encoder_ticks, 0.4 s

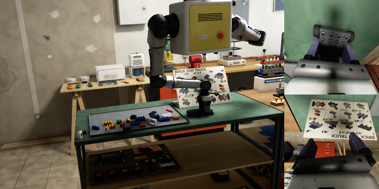R joints 29 68 -29 136 78 -105 55, 345 -335 1205, 0 0 -100, 0 100 0, 94. L joints 30 -5 -108 87 30 -82 5, 147 -139 856, 0 0 -100, -98 19 0, 63. Torso joints 565. Camera -1247 892 1436, 89 -37 -26, -40 -92 -6
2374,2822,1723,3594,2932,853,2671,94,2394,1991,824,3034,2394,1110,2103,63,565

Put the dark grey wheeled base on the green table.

2411,2802,1647,3599,2903,868,2664,77,2396,1994,825,3044,2395,1103,2106,78,565
